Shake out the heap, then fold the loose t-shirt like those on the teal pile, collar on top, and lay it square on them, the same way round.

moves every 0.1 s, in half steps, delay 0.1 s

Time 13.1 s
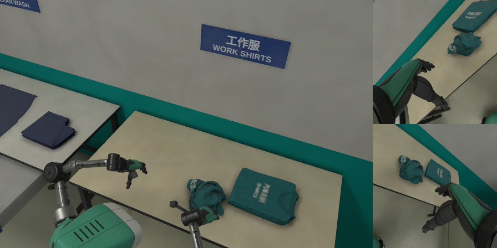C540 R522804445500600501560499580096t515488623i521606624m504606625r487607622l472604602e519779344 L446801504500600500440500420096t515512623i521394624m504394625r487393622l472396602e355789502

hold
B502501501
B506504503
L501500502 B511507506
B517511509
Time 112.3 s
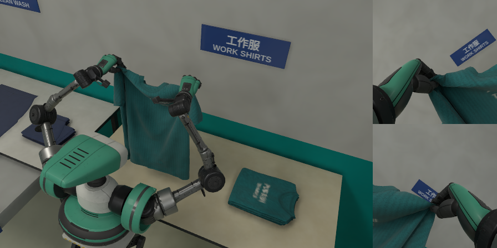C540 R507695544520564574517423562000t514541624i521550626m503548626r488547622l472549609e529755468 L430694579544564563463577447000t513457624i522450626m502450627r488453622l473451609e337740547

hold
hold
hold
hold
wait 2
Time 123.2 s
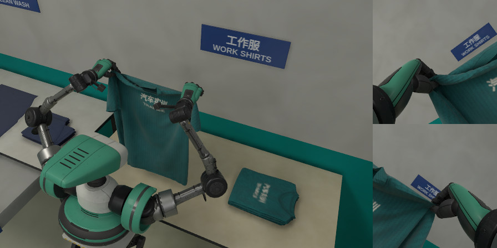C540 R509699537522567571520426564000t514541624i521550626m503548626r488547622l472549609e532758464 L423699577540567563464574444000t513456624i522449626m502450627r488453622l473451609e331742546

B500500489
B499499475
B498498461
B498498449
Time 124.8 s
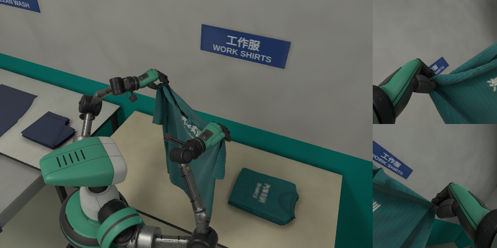C540 R535699471555567550549426545000t514541624i521550626m503548626r488547622l472549609e517758398 L481699549566567534440574470000t512456624i522450626m502449627r488453622l473451609e386742569

hold
hold
hold
hold
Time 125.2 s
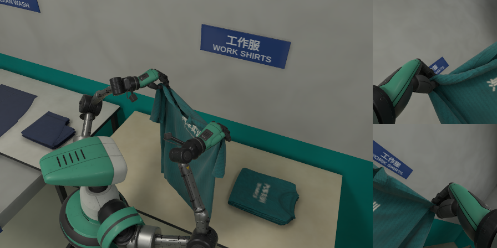C540 R535700472555567550549426545000t514541624i521550626m503548626r488547622l472549609e517758397 L481699550566567534440574470000t512456624i522450626m502449627r488453622l473451609e386742569

hold
hold
hold
hold
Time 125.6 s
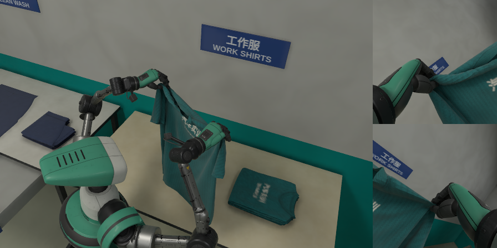C540 R535699472555567550549426545000t514541624i521550626m503548626r488547622l472549609e517758397 L481699550566567534440574470000t512456623i522450626m502449627r488453622l473451609e386742569

hold
hold
hold
hold
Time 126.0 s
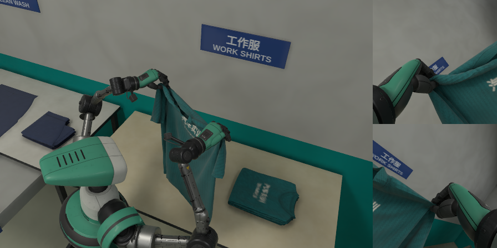C540 R535699472555567550549426545000t514541624i521550626m503548626r488547622l472549609e517758397 L481699550566567534440574470000t512456623i522450625m502449627r488453622l473451609e386742569

hold
hold
hold
hold
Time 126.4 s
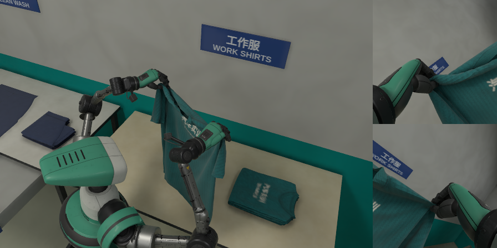C540 R535699472555567550549426545000t514541624i521550626m503548626r488547622l472549609e517758397 L481699550566567534440574470000t512456623i522450625m502449627r488453622l473451609e386742569

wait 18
Lt509461476
hold
hold
hold
hold
hold
hold
hold
hold
R495502504 L517504518501502498500
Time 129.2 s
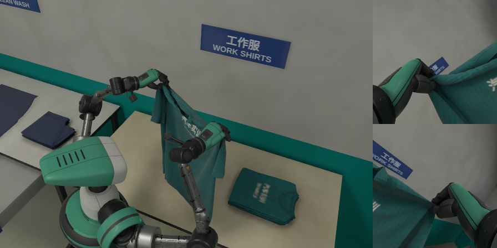C540 R535699472555567550549426545000t514541624i521550626m503548626r488547622l472549609e517758397 L481699550566567534440574470000t512456623i522451625m502449627r488453622l473451609e386742569

R491506507500502500500 L537510536501504496500
R491508511 L546514547501506496500
R489508513500502500500 L548514547501506496500
R487506514502502499500 L547512543503506495500
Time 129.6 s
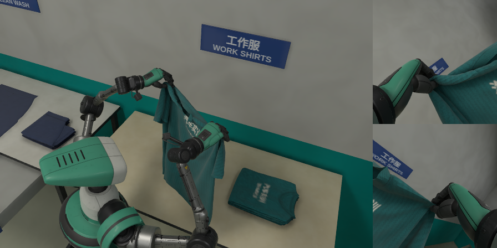C540 R534700473556567549549426545000t514541624i521550626m503548626r488547622l472549609e518758398 L488701555568566532441575472000t512456623i522451625m502449627r488453622l473451609e388745571

R487506512502504499500 L546512539503506495500
R487506512 L545512537503504495500e512514505
R485506514499502498500 L547512537500504494500e511510503
R486506516 L547512537500506494500
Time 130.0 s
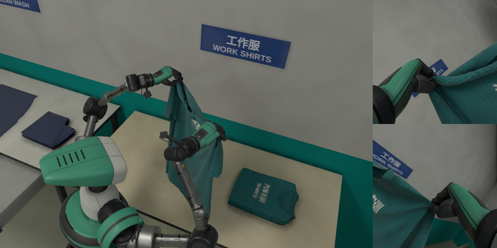C540 R532702476557566549550425543000t514541624i521550626m503548626r488547622l472549609e518758399 L498704564571563531442577475000t511456623i522451625m502449627r488453622l473451609e391748572

R486506516500502500500 L549514536503506495500
R486508518500504500500 L549512534503506495500
R486508518 L549512534502506493500
R485506521502502499500 L548512532502506493500
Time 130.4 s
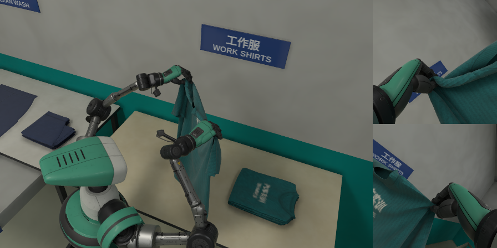C540 R529704479558566548550425542000t514541624i521550626m503548626r488547622l472549609e518757402 L509706571575561528443580479000t511456623i522451625m502449627r488453622l473451609e395751573

R485506523 L548512530503504495500
R485506523500502500500 L549512528501504496500
R484506523500504500500 L549512528500506494500e526504495
R484506525 L549512528502506493500
